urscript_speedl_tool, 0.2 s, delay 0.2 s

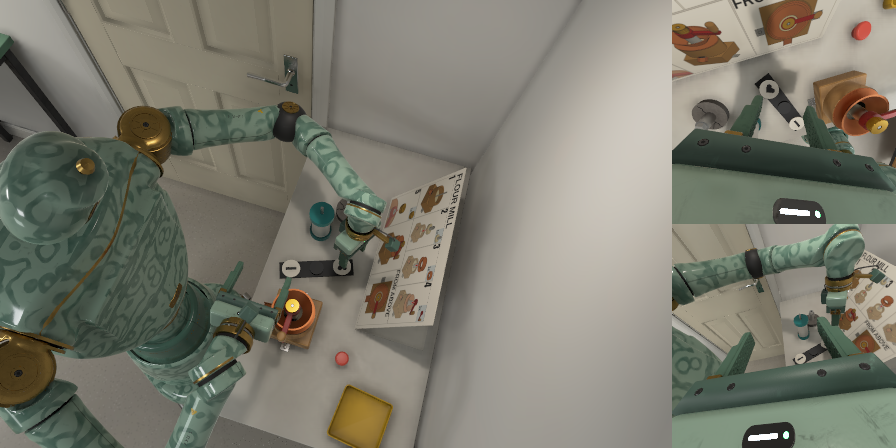R -90 871 277, 27 34 90, 95 4 -30, 88. L 106 1076 403, -4 99 -13, -69 -12 -71, 58. Base. Camera 1260, 6 91 41, 100 -6 0

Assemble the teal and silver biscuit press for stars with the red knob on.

speedl(in_tool([0.000, 0.000, 0.000, 0.00, 0.00, 0.00]), a=5) # right
rq_move(51) # right
speedl(in_tool([0.198, 0.103, 0.092, -0.18, 0.20, 0.96]), a=5) # left
rq_move(122) # left
set_base([0.000, 0.000, 0.00])
